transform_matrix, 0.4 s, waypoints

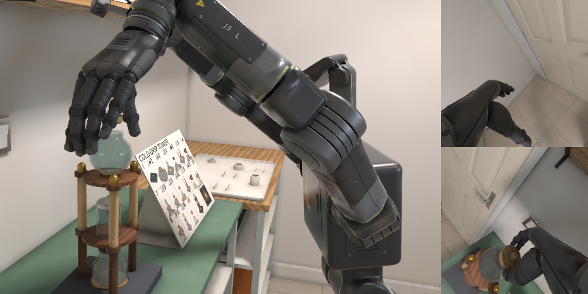R 593 83 423, 2 -1 -100, 100 8 2, 49, tips 15 12 124, 25 77 126, 6 75 125, -10 42 56, -22 41 51. L 520 484 466, 0 0 -100, -47 -88 0, 96, tips 15 12 123, 21 -106 124, 4 -106 125, -13 -107 122, -28 -104 102. Base. Camera 400 1072 597, -5 -97 -23, -100 4 6
right matrix: -0.081 0.996 0.025 0.593 0.997 0.081 -0.007 0.083 -0.009 0.024 -1.000 0.423; gripper: 0.049; thumb: 0.015 0.012 0.124; index: 0.025 0.077 0.126; middle: 0.006 0.075 0.125; ring: -0.010 0.042 0.056; little: -0.022 0.041 0.051
left matrix: 0.881 -0.472 0.003 0.520 -0.472 -0.881 0.000 0.484 0.002 -0.002 -1.000 0.466; gripper: 0.096; thumb: 0.015 0.012 0.123; index: 0.021 -0.106 0.124; middle: 0.004 -0.106 0.125; ring: -0.013 -0.107 0.122; little: -0.028 -0.104 0.102
base: 0.000 0.000 0.000

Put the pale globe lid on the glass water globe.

right matrix: -0.081 0.996 0.028 0.594 0.997 0.082 -0.005 0.088 -0.007 0.027 -1.000 0.409; gripper: 0.034; thumb: 0.016 0.028 0.123; index: 0.024 0.069 0.124; middle: 0.006 0.068 0.123; ring: -0.010 0.043 0.056; little: -0.021 0.041 0.051
left matrix: 0.881 -0.473 0.002 0.520 -0.473 -0.881 0.002 0.483 0.001 -0.003 -1.000 0.467
